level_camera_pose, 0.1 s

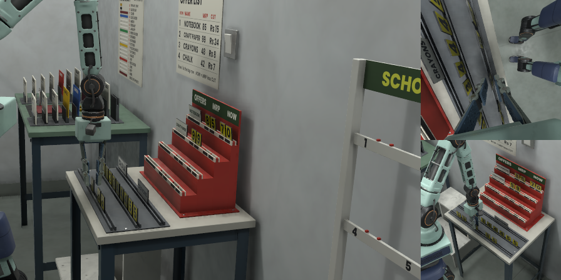R -323 532 1592, 0 100 -1, -93 0 -37, 21. Base. Camera 572, 1 24 97, 100 -5 0
R419633648500600499407500463021 B500500500

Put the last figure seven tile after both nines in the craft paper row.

R419633648500600499407500463001
